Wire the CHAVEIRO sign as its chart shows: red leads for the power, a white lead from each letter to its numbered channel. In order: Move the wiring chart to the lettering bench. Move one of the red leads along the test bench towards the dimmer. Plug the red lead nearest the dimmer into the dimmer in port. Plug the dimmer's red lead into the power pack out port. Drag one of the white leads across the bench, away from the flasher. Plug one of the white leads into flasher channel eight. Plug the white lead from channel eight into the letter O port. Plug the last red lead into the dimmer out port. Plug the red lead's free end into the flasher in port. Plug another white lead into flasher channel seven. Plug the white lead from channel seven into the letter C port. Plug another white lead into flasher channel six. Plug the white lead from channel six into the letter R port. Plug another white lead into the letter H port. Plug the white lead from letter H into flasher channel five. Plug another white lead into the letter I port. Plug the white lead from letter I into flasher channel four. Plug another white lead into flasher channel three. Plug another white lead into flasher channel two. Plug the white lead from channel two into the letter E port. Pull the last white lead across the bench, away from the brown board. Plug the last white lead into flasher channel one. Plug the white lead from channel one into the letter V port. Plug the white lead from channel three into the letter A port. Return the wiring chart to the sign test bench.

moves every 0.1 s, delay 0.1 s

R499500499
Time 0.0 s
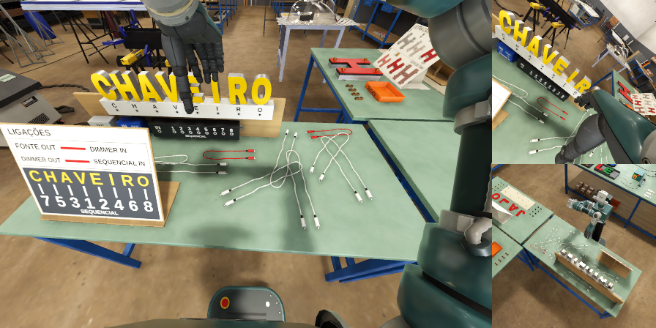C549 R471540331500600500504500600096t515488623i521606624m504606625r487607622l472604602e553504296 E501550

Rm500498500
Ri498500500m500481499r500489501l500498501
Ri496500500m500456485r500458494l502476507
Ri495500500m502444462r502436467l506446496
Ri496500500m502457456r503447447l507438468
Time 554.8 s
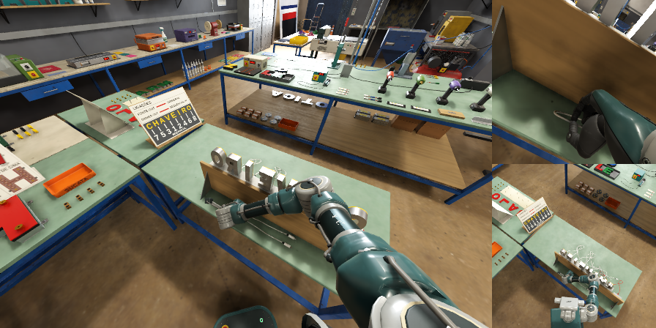C545 R480692350483598511555500583000t518538606i520551608m506544566r490542559l479540554e544601313 E489546

R496485494
R493472489
R491463486e504485508
R491460486501499500500t500504498e504482509
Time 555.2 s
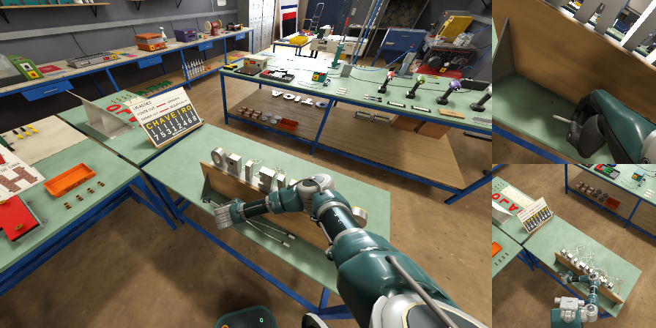C545 R479686348483598511555500583000t518538606i520551608m506544566r490542559l479540554e546599313 E489546

R492458487501497501500t500505498i500495497m500500499r500500499l500500499e507481508
R493456488501494502500t500506497m500501498r500500498l500501499e511480507
R495455492501492502500i501494496r500501498l500501498e515477507
R497454495502491502500t501507497m500501498r500501498e517475506
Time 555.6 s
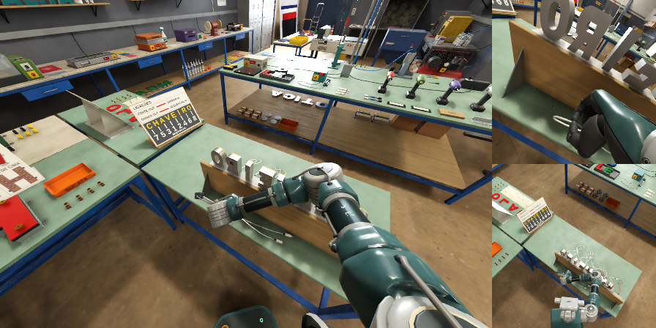C545 R476667343481598512551500586000t518538606i519551608m506544566r490542558l478541553e549591317 E489546

R499454497502491503500i502493495m500500498e518474504
R500454498501491503500t500506497i501494496e519473503
R500454498501491503500m500500499r500500499l500501499e519475501
R499453498501491503500t500503498i501496497e519475500
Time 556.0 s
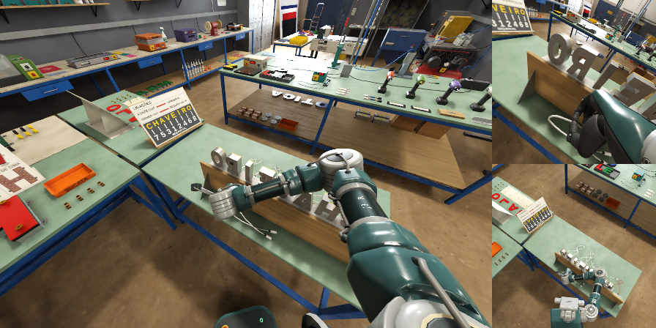C545 R475648342476596511539499592000t518538607i519551608m506545563r490543557l478541552e557580319 E489546

R499454498501492503500m500500502r500499501l500500501e519475499
R500454498502492503500m500499503r500499502l501499502e519473498
R500453499502491503500
R500453498501491503500m500500502r500500502l501499502
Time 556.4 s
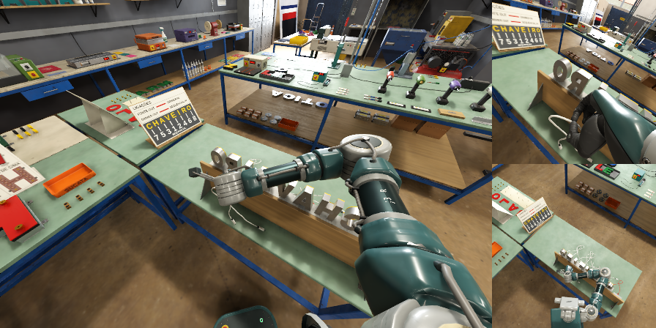C545 R475628342470595510528498596000t518537606i519551608m506544564r490542557l478542552e564568318 E489546

R500453498500491504500
R500454498501491504500e519476492
R500454499501491503500t500504498
R499453499501491503500
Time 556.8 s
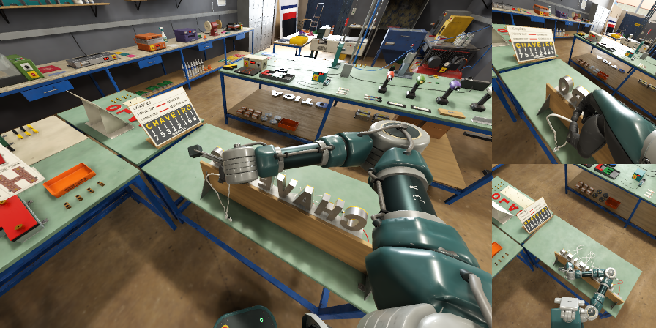C545 R475608341464593507515498599000t518537606i519551608m506544566r490542559l479541554e572559315 E489546

R499454498500491503500
R500453498500491504500e515481489
R500453498500492504500e514480489
R500453498501492503500
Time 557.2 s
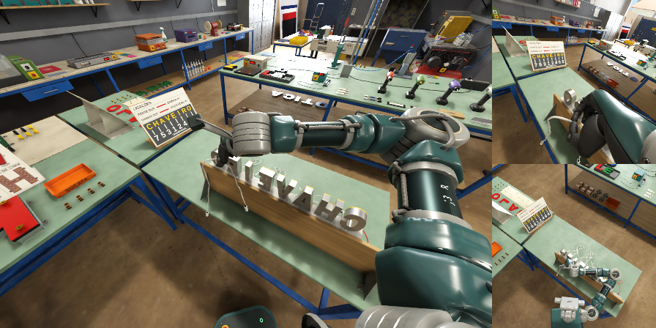C545 R475588341460591502501498600000t518537606i519551608m506544566r490542559l479541554e578550311 E489546

R500453499501491503500
R500454499500491504500
R500454499499491504500
R500454498500491503500e504487494
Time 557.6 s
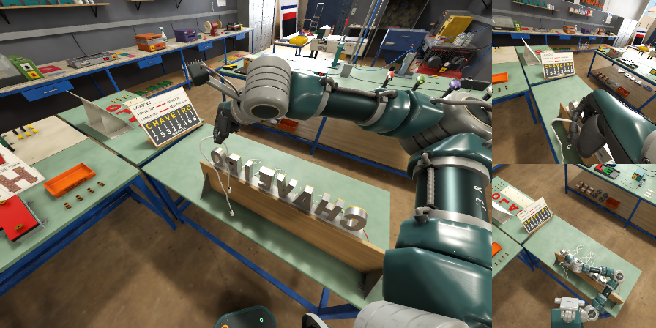C545 R476568341455589497489497599000t518537606i519551608m506544566r490542559l479541554e582543308 E489546

R499453498500491503500e502486495
R499453498500491504500
R500454498500491504500
R501454499499492503500
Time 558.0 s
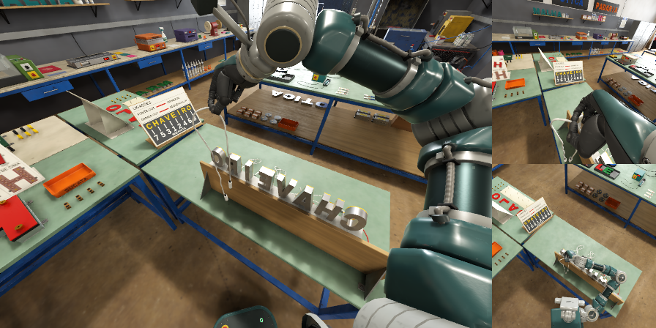C545 R476547341451587491476497597000t518537606i519551608m506544566r490542559l479541554e582537306 E489546

R501454500499492503500
R500455500499492503500
R501457501500493503500e491487501
R502460503500494502500e491486500
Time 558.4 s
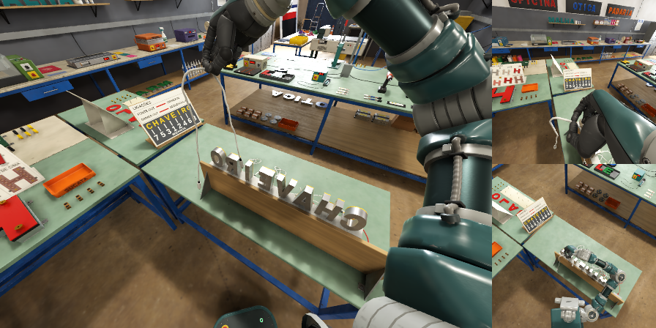C545 R476528341449584483464497593000t518537606i519551608m506544566r490542559l479541554e578533307 E489546

R502464503
R501470502500499501500
R500483501
R500494499500500500500
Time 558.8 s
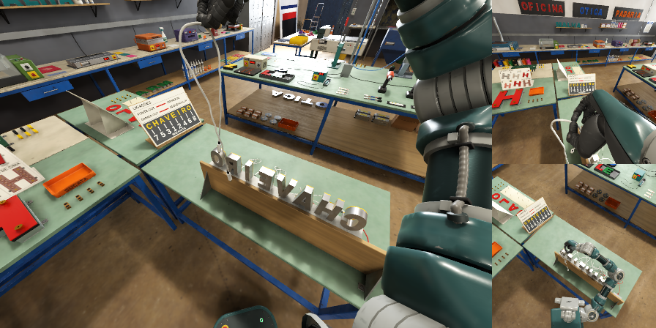C545 R478512343448583480459496591000t518537606i519551608m506544566r490542559l479541554e574526307 E489546

hold
hold
hold
hold
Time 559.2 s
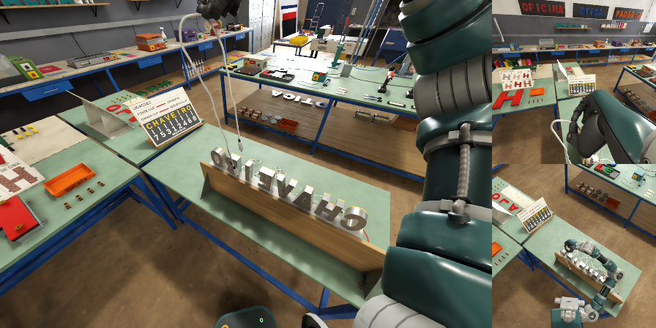C545 R478511343448583480459496591000t518537606i519551608m506544566r490542559l479541554e573526307 E489546

hold
hold
hold
hold
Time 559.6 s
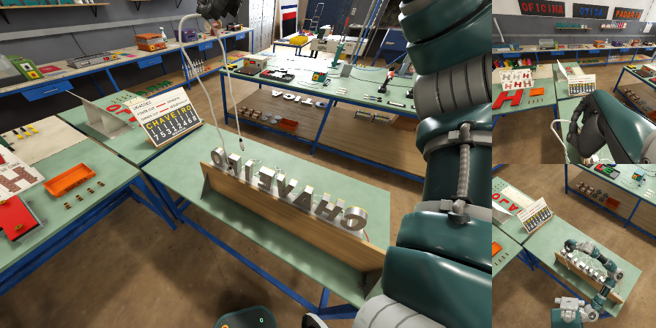C545 R478511343448583480459496591000t518537606i519551608m506544566r490542559l479541554e573526307 E489546

hold
hold
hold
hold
